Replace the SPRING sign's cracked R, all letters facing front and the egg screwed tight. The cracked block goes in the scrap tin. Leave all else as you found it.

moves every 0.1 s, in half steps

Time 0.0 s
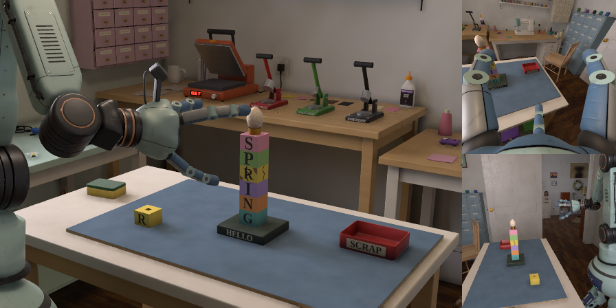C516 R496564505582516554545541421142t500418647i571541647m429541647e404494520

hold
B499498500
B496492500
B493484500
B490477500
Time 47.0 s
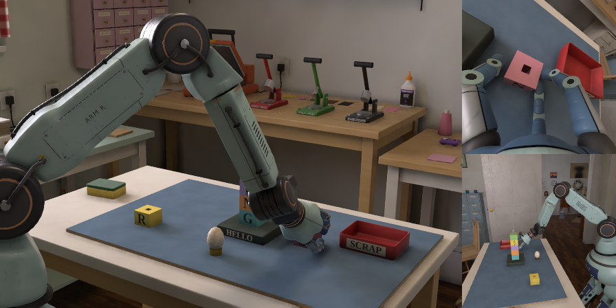C516 R551638575546557568583500444048t500433647i511507648m488507648e477530521

R495446492t500501500i502500499m499500499
R480430487i503501500
R463422484i503501500
R444428481497500501500t500501500i501501499
R427438480
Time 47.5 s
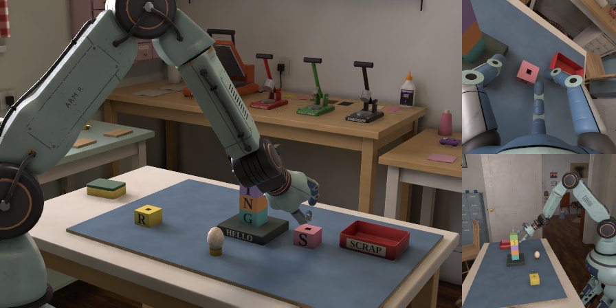C516 R543621572546557568583499444049t500434647i514508648m487507647e464515516

R420442484499500502500i500500499
R423442491499502502500
R429436507498502503500
R434432525
R444432543499500502500
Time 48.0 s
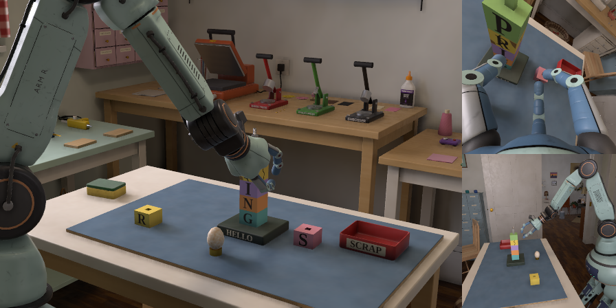C516 R521602573546559566582500443049t500434647i514508647m487507647e441501510

R454434554499502502500
R465442551
R475452543499500502500
R488474523
R497492508
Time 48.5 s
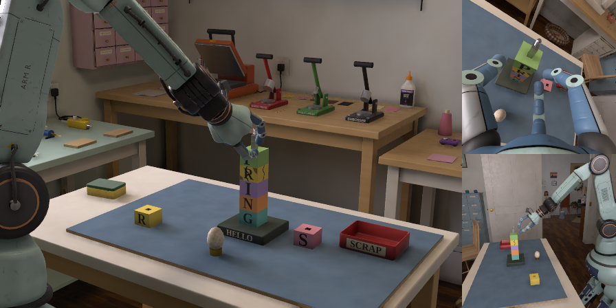C516 R514590583546560565582500442049t500434647i514508647m487507647e428497507

R502500501500500500500
hold
hold
R509514515500498500500
R519526529
R525530535500498500500
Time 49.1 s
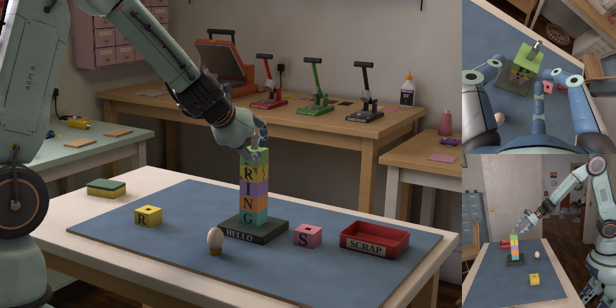C516 R515592585546560565582500443049t500434647i514508647m487507647e432499510

R523530534
R515524529
R506516520
R502508511
hold
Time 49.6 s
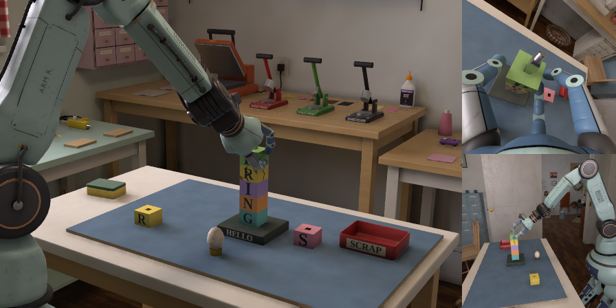C516 R520598593545560566582500443049t500434647i514508647m487507647e439502516

hold
hold
Rt500510501i498498500m503499500
hold
Rt500510501i497498500
Rt500510500i497499500m502498500
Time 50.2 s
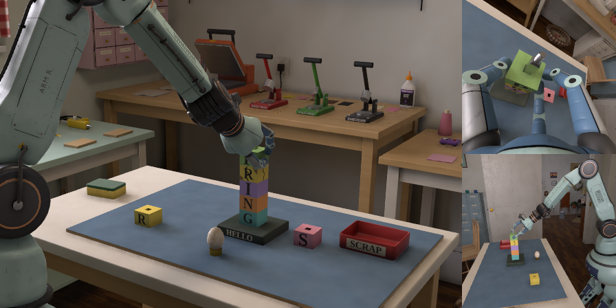C516 R520598593545560566582500443039t500444648i512507647m489507647e439502516

Rt500510500i497499500m502498500
Rt500510500
Rt500511499i498497500m502497500
Ri499496500m501495500
Rt500511499i499495500m501494499
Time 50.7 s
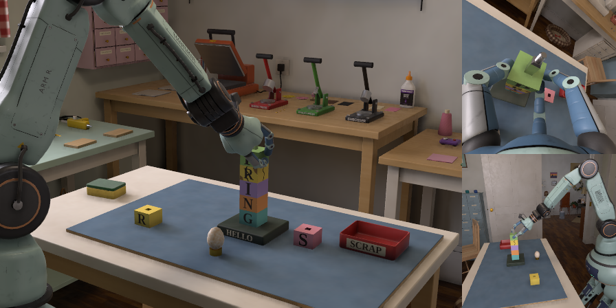C516 R520598593545560566582500443036t500448648i511508648m490508649e439502516

Rt500511499i498493499m503493498
Ri497492497m503492497
hold
R501496498
R500470500
R500442500
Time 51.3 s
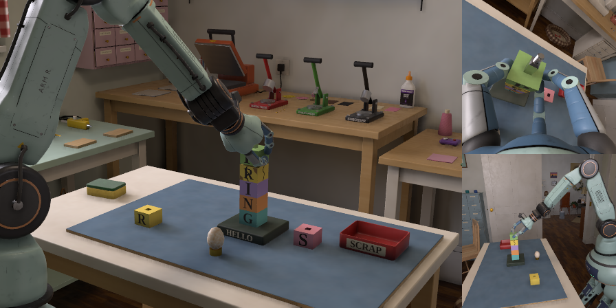C516 R520596593545560566582500443035t500447647i510506648m490506648e437501515

R501426498
R502422501i498494498
R502426501
R500438500t500510500
R500464500500500500500m502494498
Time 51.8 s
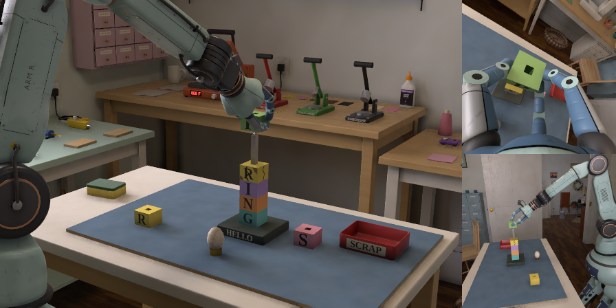C516 R520576593545560566582500443035t500447647i510506648m490506648e429497508

Rt500510499
hold
hold
hold
hold
R518498471
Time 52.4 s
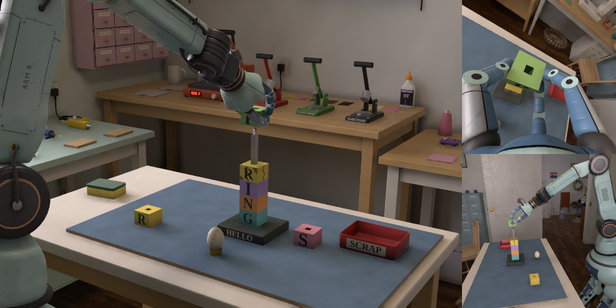C516 R520575593545560566582500443035t500447647i510506648m490506648e428497508

R539496439
R547510423
R547530416
R536554421500498500500
R524574430
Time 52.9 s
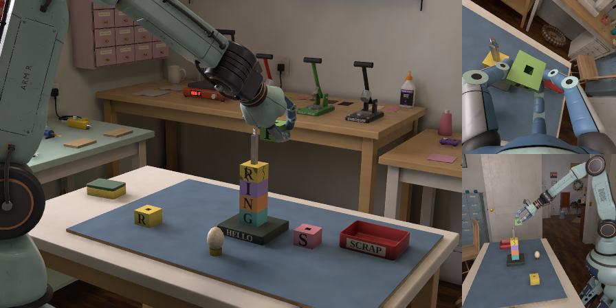C516 R530579575545560566583500444035t500447647i510506648m490506648e433498506

R514588440
R507592448
R503594450499500502500
R503596450
R505596451
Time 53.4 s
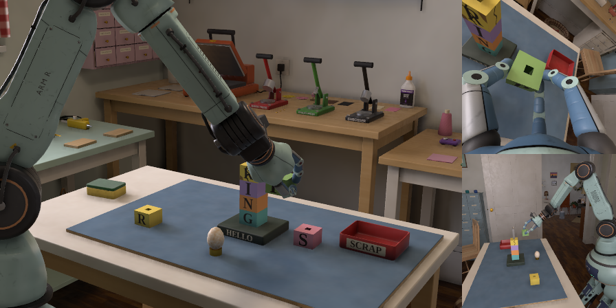C516 R533606558544560566583501444035t500447647i510506648m490506648e448504508

R505596451
R504598457
R503600466
R501592479
R500578493
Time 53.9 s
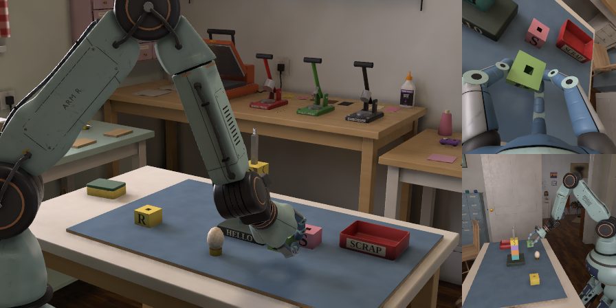C516 R534633548544560566583501444035t500447647i510506648m490506648e469517508

R500552500
R500530500
R498514499
hold
hold
Rt500492499i502501500m497501500
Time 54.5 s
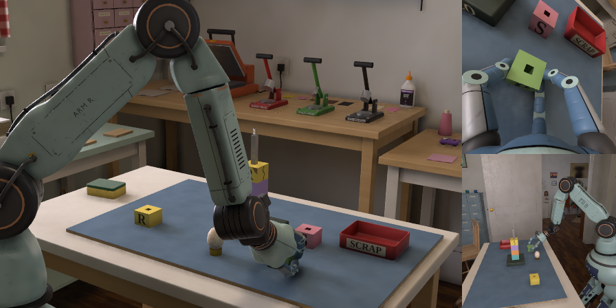C516 R534641548544560566583501444034t500447647i511506648m492506648e475522509

Rt500491499
Rt500491499i503501500
Rt500494499i502501500m497502500
Rt500497500i501501500m498501500
R500500500500498500500t500499501m498501500
